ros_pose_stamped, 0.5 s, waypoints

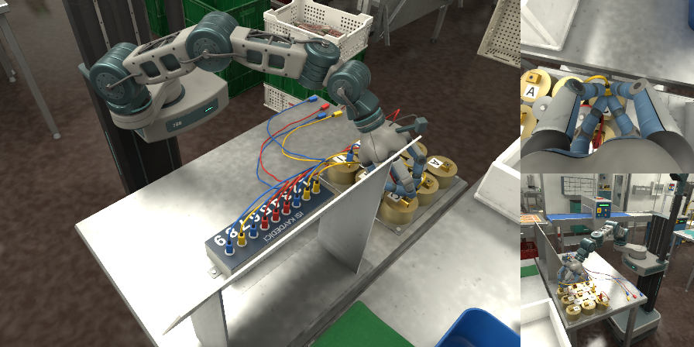R 775 191 92, 63 15 -76, -38 -80 -47, 8, tips 0 -17 158, 19 0 159, 0 10 155, -10 0 155. Base. Camera 1009 -427 717, -53 46 -71, 66 75 -1
pose: {position: {x: 0.7748, y: 0.1908, z: 0.0915}, orientation: {x: -0.900, y: 0.267, z: -0.298, w: 0.172}}
gripper: {position: 0.0083}
thumb: {thumb_x: 0.0000, thumb_y: -0.0172, thumb_z: 0.1580}
index: {index_x: 0.0193, index_y: 0.0000, index_z: 0.1591}
middle: {middle_x: 0.0000, middle_y: 0.0100, middle_z: 0.1551}
ring: {ring_x: -0.0101, ring_y: 0.0000, ring_z: 0.1551}
base: {forward: 0.0000, left: 0.0000, turn_left: 0.000}

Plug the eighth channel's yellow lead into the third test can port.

pose: {position: {x: 0.7683, y: 0.1885, z: 0.0857}, orientation: {x: -0.925, y: 0.274, z: -0.229, w: 0.133}}
gripper: {position: 0.0000}
thumb: {thumb_x: 0.0000, thumb_y: 0.0000, thumb_z: 0.1488}
index: {index_x: -0.0088, index_y: 0.0000, index_z: 0.1431}
middle: {middle_x: 0.0000, middle_y: -0.0074, middle_z: 0.1441}
ring: {ring_x: 0.0075, ring_y: 0.0000, ring_z: 0.1441}
base: {forward: 0.0001, left: 0.0000, turn_left: 0.000}
